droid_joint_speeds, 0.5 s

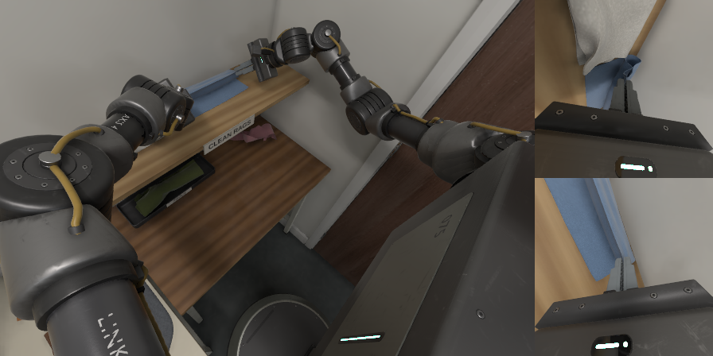R joints 51 32 -10 71 -68 -35 -13, 750 -359 379, 72 31 -63, 68 -14 72, 2. L joints 92 -4 -112 60 -26 -18 -122, 752 -117 379, 69 -44 -58, 68 10 72, 2. Torso joints 911. Camera 224 172 868, 30 -49 -82, -73 -67 13

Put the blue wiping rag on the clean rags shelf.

[-0.11, 0.04, 0.04, 0.16, -0.16, -0.02, 0.19, 1.00, -0.01, 0.03, 0.04, 0.17, -0.14, -0.08, 0.13, 0.99, -0.002]
